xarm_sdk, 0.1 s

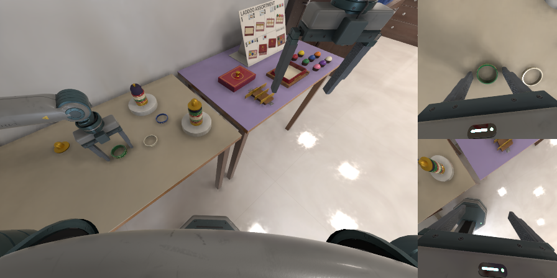R 470 -228 319, 0 0 -100, 0 -100 0, 128. L 430 391 13, 0 0 -100, 65 -76 0, 88. Base. Camera 126 3 573, 56 2 -83, 3 -100 0
right.set_servo_cartesian([469.8, -227.9, 318.6, 180.0, 0.2, 0.0])
right.set_gripper_position(850)
left.set_servo_cartesian([430.3, 390.9, 13.1, -180.0, -0.1, 40.7])
left.set_gripper_position(585)
base.move(0.0, 0.0, 0.0)

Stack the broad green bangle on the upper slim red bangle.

right.set_servo_cartesian([469.7, -227.9, 318.8, 180.0, 0.1, 0.0])
left.set_servo_cartesian([430.1, 391.4, 13.0, -180.0, -0.1, 40.7])
left.set_gripper_position(319)
base.move(-0.2, 0.0, 0.0)
